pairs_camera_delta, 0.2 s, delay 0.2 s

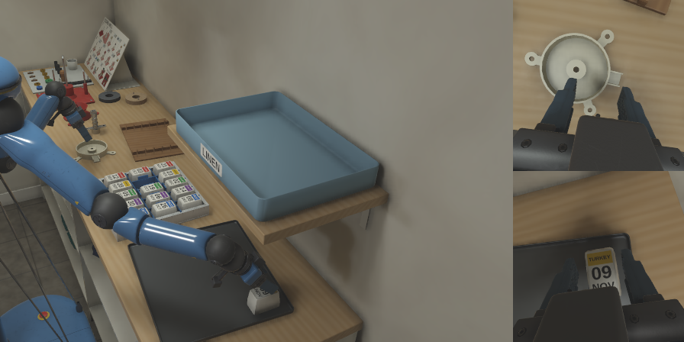R 29 312 1447, 54 50 68, 46 50 -73, 57. L -693 -148 2070, 28 69 67, 51 49 -71, 55. Base. Camera 1141, 6 -84 -54

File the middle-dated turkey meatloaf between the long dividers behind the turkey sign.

R: position x=+0 y=+3 z=+3 rotation rx=+0.3 ry=+0.2 rz=-0.3 grip=-3 | L: position x=+0 y=+0 z=+0
